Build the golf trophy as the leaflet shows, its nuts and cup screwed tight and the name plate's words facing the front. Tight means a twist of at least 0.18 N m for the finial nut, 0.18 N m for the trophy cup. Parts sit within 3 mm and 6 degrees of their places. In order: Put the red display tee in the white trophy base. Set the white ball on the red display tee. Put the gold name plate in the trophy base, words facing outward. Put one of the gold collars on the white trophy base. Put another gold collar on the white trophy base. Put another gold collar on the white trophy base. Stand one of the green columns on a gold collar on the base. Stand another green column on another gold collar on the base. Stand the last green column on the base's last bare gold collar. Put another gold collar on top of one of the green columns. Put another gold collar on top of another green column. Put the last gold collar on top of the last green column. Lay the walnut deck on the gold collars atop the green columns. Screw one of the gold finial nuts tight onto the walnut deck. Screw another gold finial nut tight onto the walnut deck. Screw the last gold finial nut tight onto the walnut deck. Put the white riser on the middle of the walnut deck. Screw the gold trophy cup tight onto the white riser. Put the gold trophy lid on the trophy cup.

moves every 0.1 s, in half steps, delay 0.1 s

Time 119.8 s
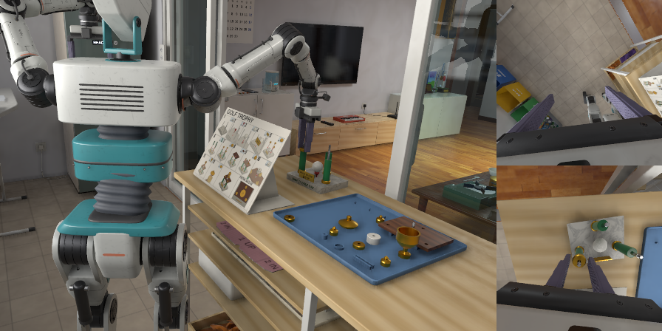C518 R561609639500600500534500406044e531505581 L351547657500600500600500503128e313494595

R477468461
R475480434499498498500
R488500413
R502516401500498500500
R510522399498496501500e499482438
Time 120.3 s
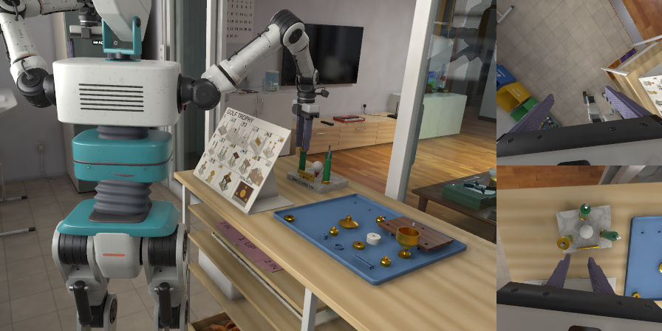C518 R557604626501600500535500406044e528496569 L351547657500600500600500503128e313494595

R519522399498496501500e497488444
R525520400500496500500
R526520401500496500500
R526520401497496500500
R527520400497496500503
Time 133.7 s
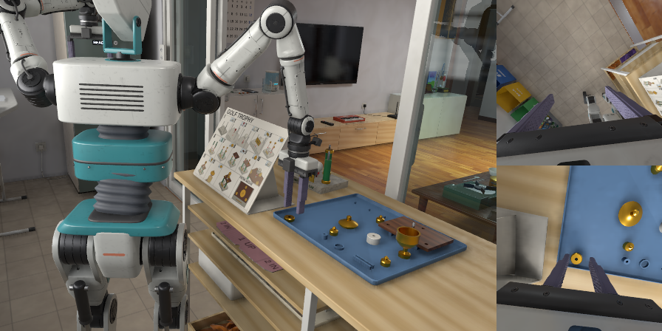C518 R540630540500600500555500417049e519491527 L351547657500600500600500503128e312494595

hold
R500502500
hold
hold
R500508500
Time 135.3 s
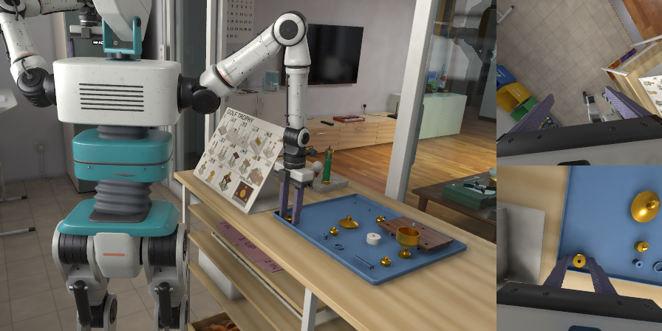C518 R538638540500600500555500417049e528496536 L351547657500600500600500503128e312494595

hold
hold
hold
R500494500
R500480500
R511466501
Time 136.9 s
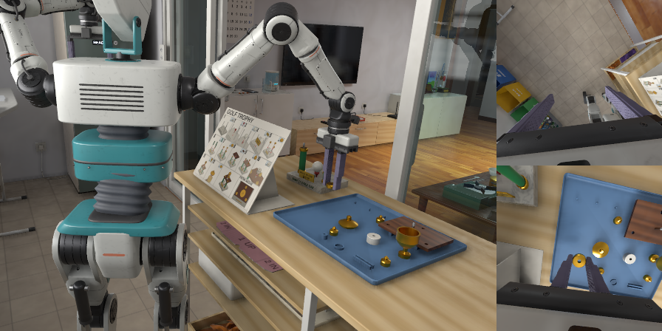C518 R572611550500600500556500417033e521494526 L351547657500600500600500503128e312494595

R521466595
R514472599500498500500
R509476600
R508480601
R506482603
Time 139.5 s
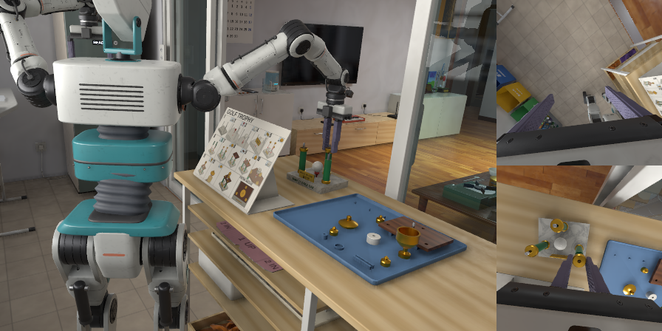C518 R580602612500600500557500418033e535503561 L351547657500600500600500503128e312494595

R500524500
R498530501
R500532500
R500538500
R500542500
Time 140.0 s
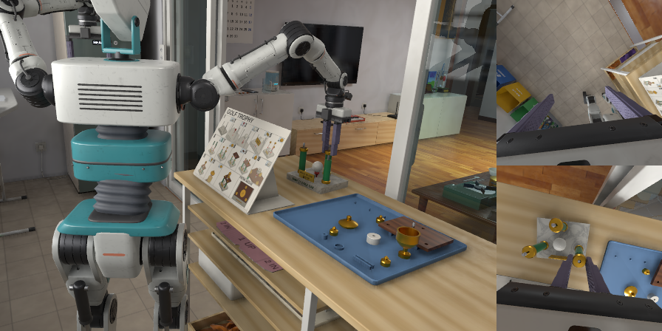C518 R580604612501600500557500418033e536504562 L351547657500600500600500503128e312494595

R500540500
R500518500
hold
R502496499
hold
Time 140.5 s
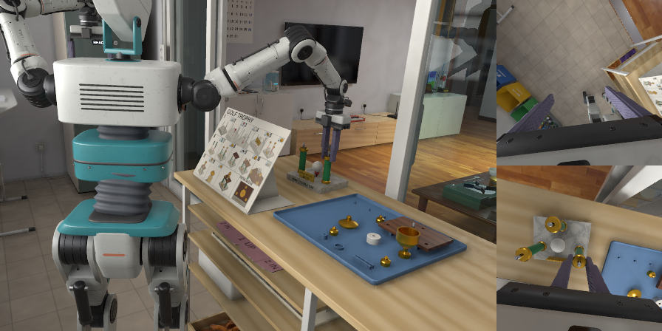C518 R580610612500600500557500418032e537507563 L351547657500600500600500503128e313494595

hold
R500502500
R500506500500500500512 L500500500
hold
hold
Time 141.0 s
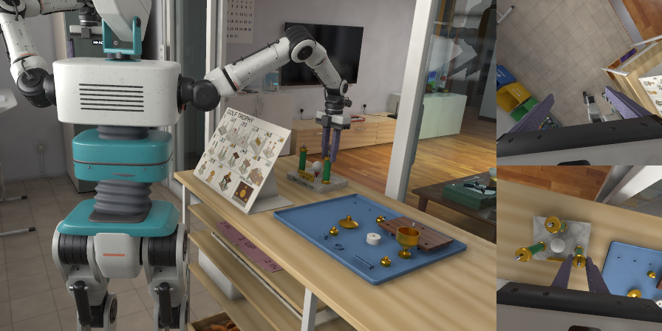C518 R580611612500600500557500418032e537507563 L351547657500600500600500503128e312494595

hold
R500498500
R498488501
R499474498
R503458485500502500500
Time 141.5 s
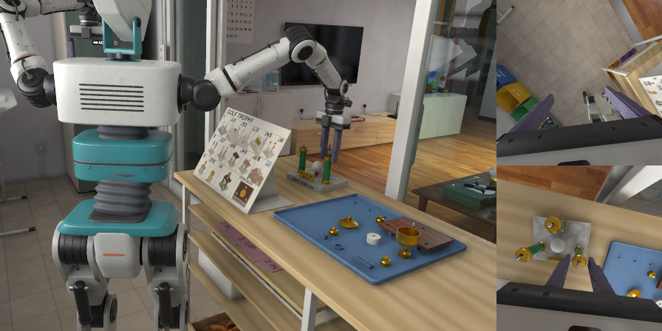C518 R580610612500600500557500418044e537507563 L351547657500600500600500503128e313494595

R505446469500506500500
R508452448500518500500
R511466430500528500500
R513476426500534500500
R512484429498536501510
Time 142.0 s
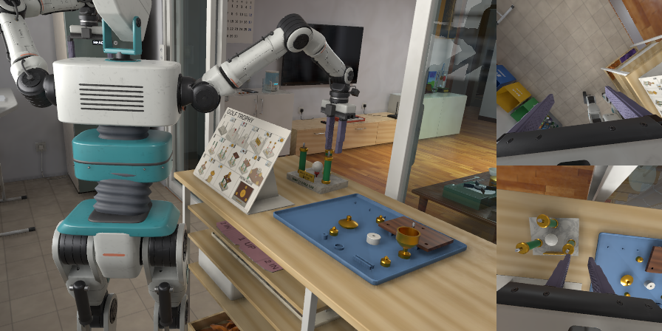C518 R582598601500600500546500411044e532499555 L351547657500600500600500503128e313494595

R511490433498534501500
R511494436500534500537
R512494437499534498500
R510494438497534500540
R512496440498534501540
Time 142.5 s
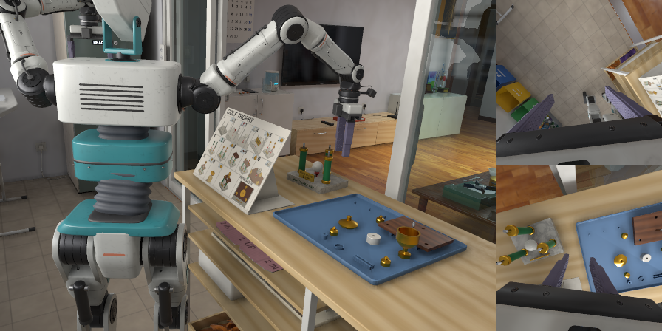C518 R585595584500600501517501401052e528494547 L351547657500600500600500503128e313494595

R510498441500534500540
R512496440500534500524
R510496438498534501504
R510496438498534501500
R512496437499534498500
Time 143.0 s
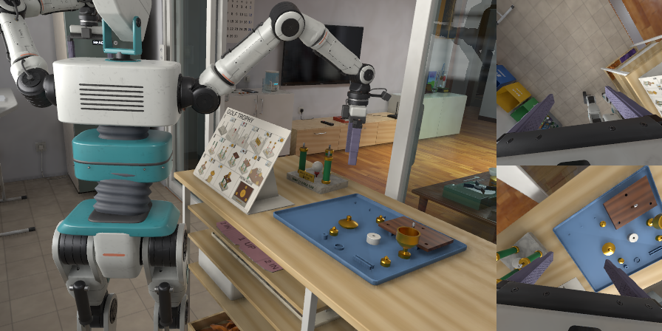C518 R588594565500600501480500402128e525492542 L351547657500600500600500503128e313494595

R513494436499534498500
R512494434500534500500
R512496431500534500500
R514494430498534501500
R512494434497528500500
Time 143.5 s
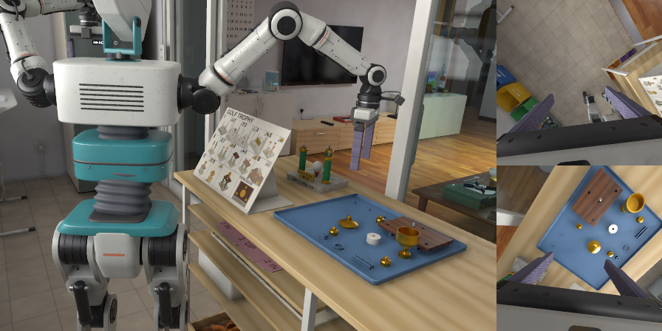C518 R590593549500600501452501413128e524492537 L351547657500600500600500503128e313494595

R510498444499520498500
R509500461500512500500
R505502478
R502502490
hold
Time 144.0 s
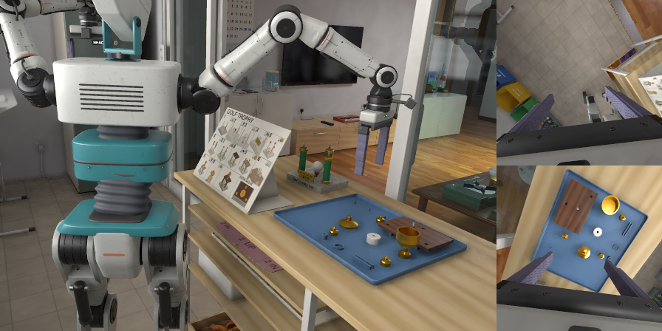C518 R593592534500600501435500424128e525494533 L351547657500600500600500503128e313494595

hold
hold
B500500507
B500500520
L497500500 B500500535
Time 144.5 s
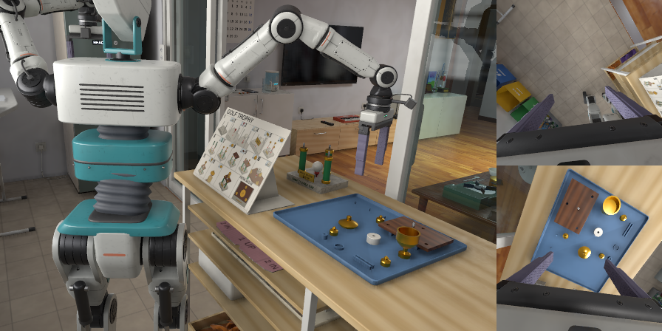C518 R593592536500600500436500423128e525494534 L350547656500600500600500504128e312494594

R498498504 B500500548
B500500558
L499500498 B500500565
B500500569
R500500500 L499500498 B500500571
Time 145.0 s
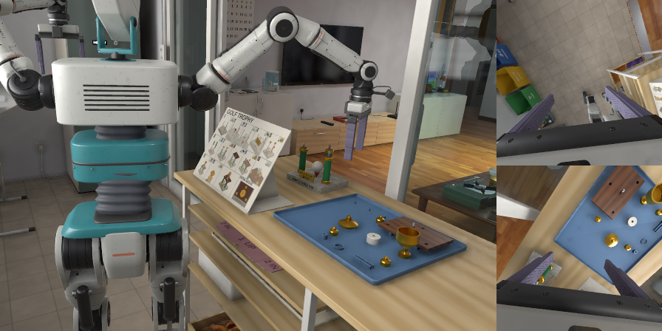C518 R590592575500600500454500411128e523494557 L326547641500600500597500525128e303494574

B500500569
B500500563
B500500555
B500500544
L501500502 B500500531
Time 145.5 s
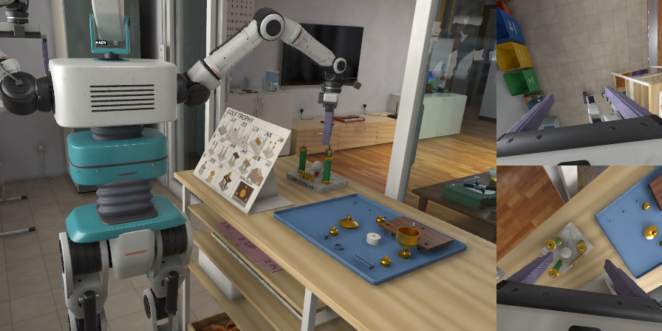C518 R577592615500600500475500403128e516494585 L305547619500600500588500547128e298494545

R502502499 B500500517
R503502497 L503500503 B496500505
B485500500
B470500499
B457500500
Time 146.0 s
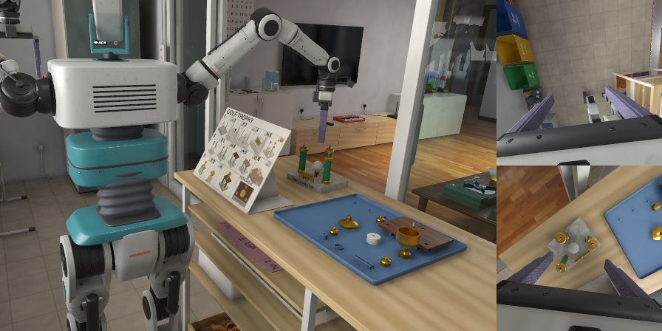C518 R574592622500600500481500402128e514494589 L303547610500600500585500552128e299494537

B451500500
B453500500
B462500500
B476500500
B492500498
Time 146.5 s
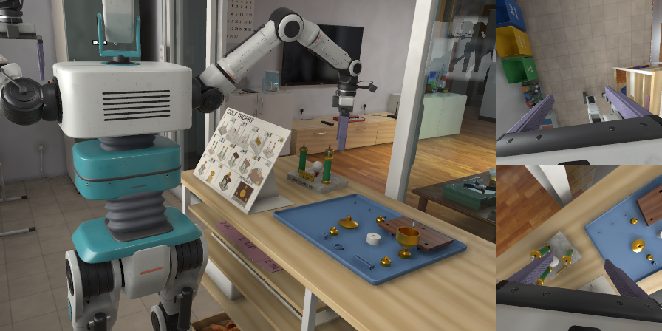C518 R587592601500600500481500402128e527494568 L315547589500600500585500552128e312494516

B501500490
B502500475
R500500497 L501500502 B501500460
R505500493500502500500 L506496498 B500500447
R503500497 B499500439
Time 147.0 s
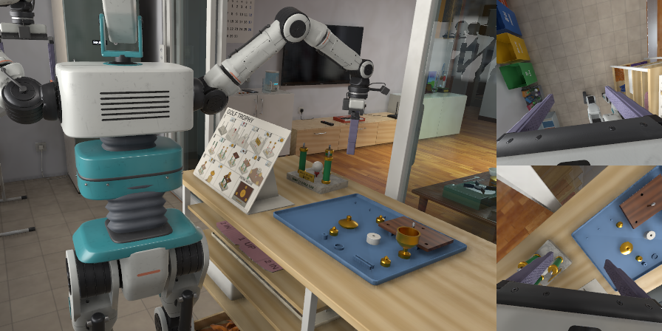C518 R594592584500600500472500404128e531494559 L323547598500600500590500544128e313494523

B499500434
B500500432
R500500497 L500500500 B500500434
B500500441
B500500451
